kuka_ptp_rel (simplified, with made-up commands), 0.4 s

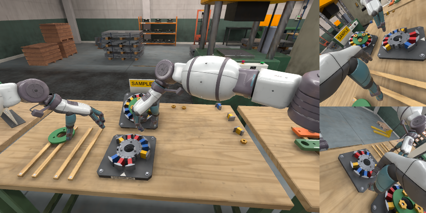R joints 122 20 -96 78 124 -68 -68, 744 98 98, 4 -3 -100, -47 88 -4, 13, tips 22 34 153, 23 82 155, 8 54 93. L joints 132 71 -111 101 109 -46 -29, 720 370 77, 1 -1 -100, -64 76 -1, 119, tips 21 14 152, 30 -128 154, 5 -130 154. Torso joints 397. Base. Head 4 32. Camera 238 6 520, 85 6 -53, 7 -100 0

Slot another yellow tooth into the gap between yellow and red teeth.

R: PTP_REL {A1 -0.98, A2 7.62, A3 0.51, A4 -1.92, A5 -0.06, A6 -0.40, A7 -3.76}
R: GRIP(13.6)
L: PTP_REL {A1 0.06, A2 0.06, A3 -0.01, A4 0.13, A5 -0.10, A6 -0.01, A7 0.10}
